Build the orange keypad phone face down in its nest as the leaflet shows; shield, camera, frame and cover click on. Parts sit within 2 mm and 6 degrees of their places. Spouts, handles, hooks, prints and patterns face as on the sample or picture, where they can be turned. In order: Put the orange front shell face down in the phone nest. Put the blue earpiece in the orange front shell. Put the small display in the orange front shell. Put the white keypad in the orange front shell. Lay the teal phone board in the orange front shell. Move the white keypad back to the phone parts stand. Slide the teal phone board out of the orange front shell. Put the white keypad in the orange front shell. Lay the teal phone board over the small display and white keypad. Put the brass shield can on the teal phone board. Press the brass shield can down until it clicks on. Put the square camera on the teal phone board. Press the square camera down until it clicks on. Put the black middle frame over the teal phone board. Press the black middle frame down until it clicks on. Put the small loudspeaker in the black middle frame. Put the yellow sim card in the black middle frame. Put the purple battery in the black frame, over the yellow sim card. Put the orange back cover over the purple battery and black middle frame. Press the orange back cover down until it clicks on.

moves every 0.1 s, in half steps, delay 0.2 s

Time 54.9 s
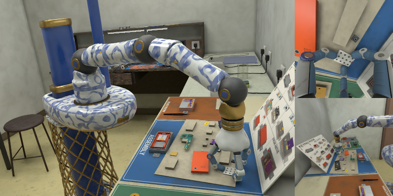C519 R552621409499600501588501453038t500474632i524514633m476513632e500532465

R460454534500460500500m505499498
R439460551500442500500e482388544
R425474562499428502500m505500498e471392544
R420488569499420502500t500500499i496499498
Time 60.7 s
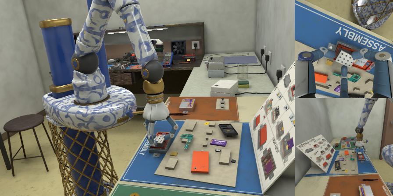C519 R501613452498600496550504586042t500470633i524515632m476515632e475479486

R502500505495570497500m501499500
R502500505494568495500
R502500505495558496500
R500500504496540498500m500501500
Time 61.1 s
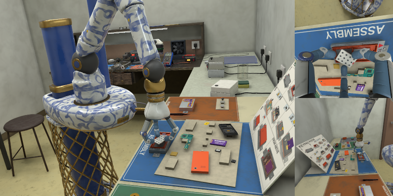C519 R502613453497600492590506543042t500470633i525515632m476514632e479480492

R502500501498524499500i500499500
R500500500498510499500i501500500m499501500
Rm499500500
R500498500500500500500
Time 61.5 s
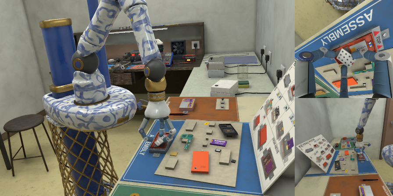C519 R502613454496599491597506523042t500470633i525514632m476515632e481480494

R500498500m499500500
R500500500i501500500
R500502500
R500504500
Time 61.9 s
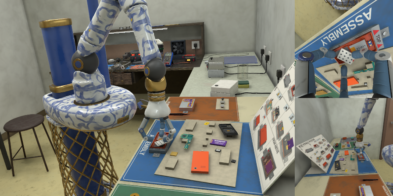C519 R502613454496599491597506523043t500470633i525515632m475515632e481480494

R500506500
R500506500
R500504500
hold
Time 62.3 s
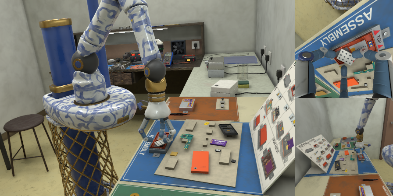C519 R502614454496599491597506523044t500470633i526515633m474515632e482481494

R498500499
R497500497
R498500495
R499500493
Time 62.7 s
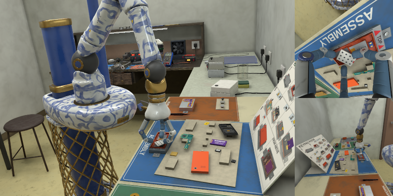C519 R502615453496599491597506523044t500470633i526515633m474515632e482481493

R498500495
hold
hold
R500498500
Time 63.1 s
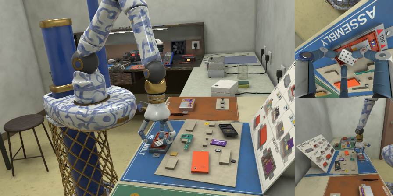C519 R502615452496599491597506523044t500470633i526515633m474515632e482481493

R500494500
R500488500
R500484500
R500484500
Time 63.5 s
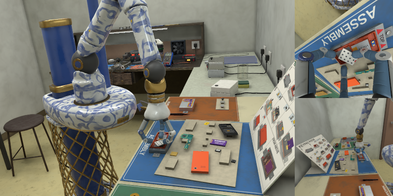C519 R502613452496599491597506523044t500470633i526515633m474515632e481480493

R500488500
R500492500
hold
hold
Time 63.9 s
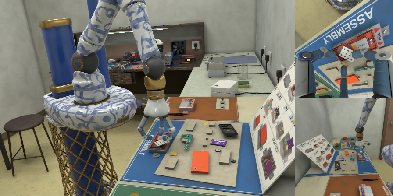C519 R502611452496599491597506523044t500470633i526515633m474515632e479479495

R507492503502498501500i500501500m499500500
R520484509503494499500t500498500i502501500m498501500
R538484518504490500500
R554490525507486499500i501501500
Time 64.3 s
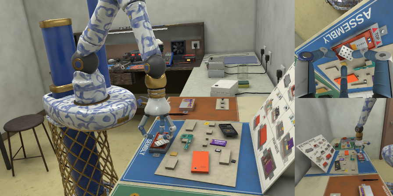C519 R505608454497600492596505526046t500469633i527515633m473515632e479478496

R567498531507482499500e520512509
R571502533508480497500e527518508
R569514532508482497500e531524499
R562526528507484499500
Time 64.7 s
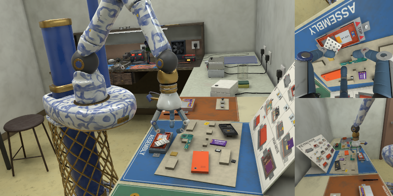C519 R519608461498600497592503539048t500468633i527516633m472516632e483480498

R545528521505488498500
R527522513503492497500
R511510505
hold
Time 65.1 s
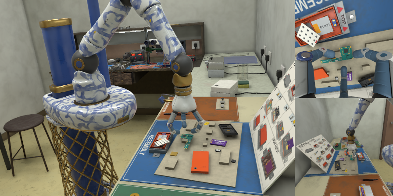C519 R528614465499600501589501546048t500468633i527516633m472516632e489486496

R500500500
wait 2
R500504500
R500510500
R500514500
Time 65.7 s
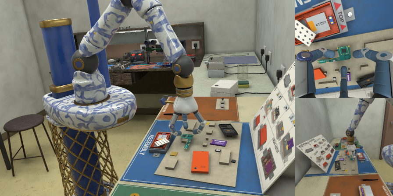C519 R528614465499600501589500546048t500468633i527516633m472516632e489486496

R500514500500498500500
R500514500
R500512500
R500508500
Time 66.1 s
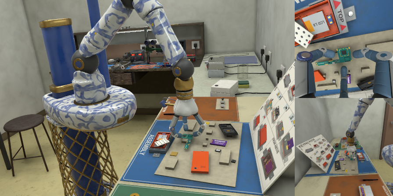C519 R528617465499600501588500547048t500468633i527516633m472516632e491488495

R501504498
hold
R500500500
hold
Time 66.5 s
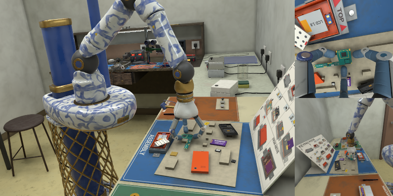C519 R528619465499600501588500547048t500468633i527516633m472516632e492489494

hold
Rt500502500i498498500m502499500
Rt500504500i496497500m504497500
Rt500504500
Rt500498500i496498500m504498500
Ri496498500m504498500
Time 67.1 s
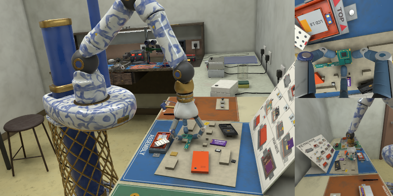C519 R528619465499600501588500547041t500470633i524514633m476514632e491489494

Ri496498500m504498500
Rt500499500i496498500m504498500
Ri496497500m504498500
Ri496497500m504498500
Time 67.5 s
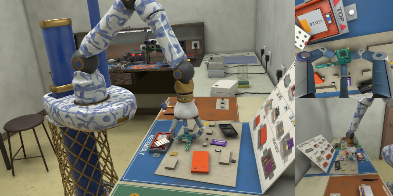C519 R528619465499600501588500547036t500468633i520511633m480512632e491489494

Ri496497500m504497500
Ri500500499m504497500
Ri501501500m502499500
Rt500503500i497498498m503499498
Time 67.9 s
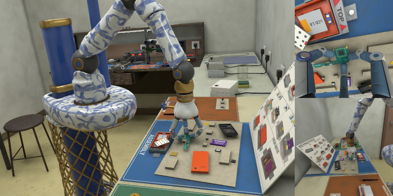C519 R528619465499600501588500547032t500467633i518510633m483509633e491489494

Ri496498498
Rt500502499
hold
R498498499
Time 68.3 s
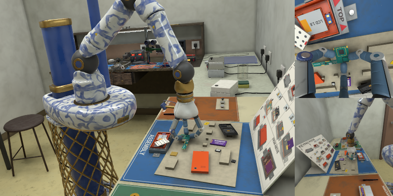C519 R528619465499600501588500547031t500469633i517510633m484509632e491489494

R496490500
R490480502
R469468505500496500500
R444462507500492500500
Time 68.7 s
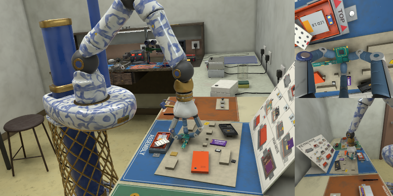C519 R527617465500600501588500547031t500469633i517510633m484509632e490487495

R422472508500490500500
R414488509502488501500
R432504508501490503500
R458512505499494502500
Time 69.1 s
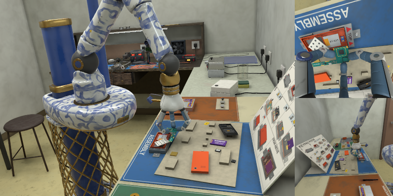C519 R512611467500600501584499553031t500469633i517510633m484509632e479479495

R479508502
hold
R500500500
hold
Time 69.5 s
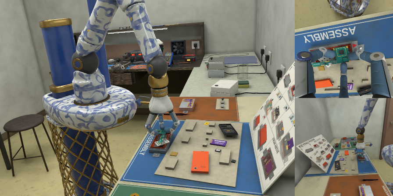C519 R506612467500600501583500556031t500469633i517510633m484509632e477478494

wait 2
R502500501
R504502502499502502500
R508502502498504504500
R510500502497506505500
